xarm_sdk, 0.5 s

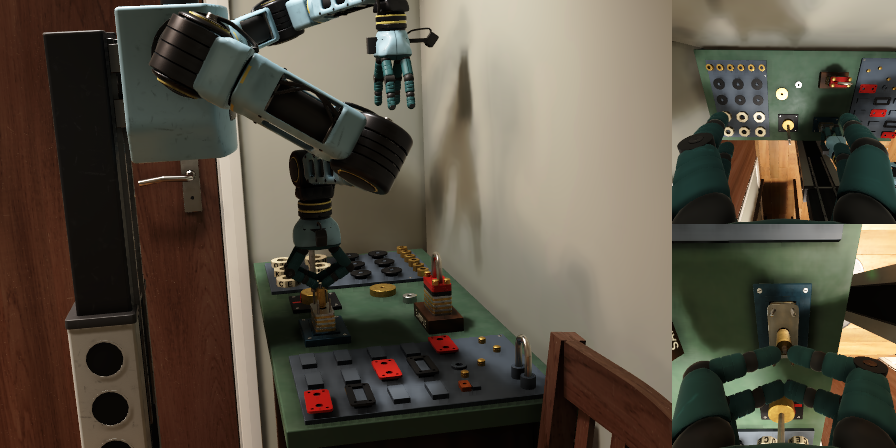R 254 36 878, 0 0 -100, -100 0 0, 5, tips 19 -10 109, 19 11 110, -19 6 107, -19 -6 107. L 441 216 1193, 0 0 -100, 0 -100 0, 112, tips 19 66 131, 19 -66 131, -19 -66 131, -19 66 131. Base. Camera 99 -1387 1305, 13 97 -21, 99 -14 -5
right.set_servo_cartesian([253.9, 35.7, 878.4, 179.9, 0.2, -89.9])
right.set_gripper_position(35)
right.move_thumb(18.6, -9.9, 109.4)
right.move_index(18.6, 10.8, 110.0)
right.move_middle(-18.6, 6.1, 107.2)
right.move_ring(-18.6, -6.0, 107.4)
left.set_servo_cartesian([441.5, 216.3, 1192.7, 179.9, 0.1, 0.0])
left.set_gripper_position(850)
left.move_thumb(18.6, 66.1, 131.0)
left.move_index(18.6, -66.1, 131.0)
left.move_middle(-18.6, -66.1, 131.0)
left.move_ring(-18.6, 66.1, 131.0)
base.move(0.0, 0.0, 0.0)

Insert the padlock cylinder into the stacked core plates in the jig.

right.set_servo_cartesian([253.4, 36.2, 863.5, 179.9, 0.2, -89.9])
right.set_gripper_position(0)
right.move_thumb(18.6, -5.4, 106.4)
right.move_index(18.6, 3.6, 104.4)
right.move_middle(-18.6, 2.7, 104.8)
right.move_ring(-18.6, -3.4, 105.5)
left.set_servo_cartesian([441.4, 216.4, 1192.7, 180.0, 0.0, 0.0])
